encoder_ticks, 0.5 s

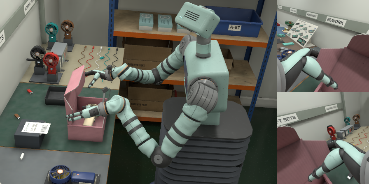R joints 33 25 -28 115 10 -86 148, 586 -135 171, 74 51 -44, 57 -82 0, 81, tips 12 -11 103, 17 92 103, 3 90 105. L joints 30 17 -23 114 6 -84 139, 586 131 170, 74 -51 -44, -57 -82 0, 81, tips 13 10 103, 17 -92 103, 3 -90 105. Torso joints 228. Base. Camera 341 1497 1162, -1 -85 -53, -100 -3 7
2419,2336,1732,3355,2161,1064,3731,81,12,-11,103,17,92,103,3,90,105,2385,2246,1792,3349,2113,1093,3629,81,13,10,103,17,-92,103,3,-90,105,228,0,0,2048

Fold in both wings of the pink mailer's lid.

2388,2340,1697,3421,2168,1068,3712,81,13,-10,103,19,84,106,3,89,106,2349,2250,1755,3415,2131,1099,3604,81,13,10,104,18,-86,105,3,-90,105,228,0,0,2048
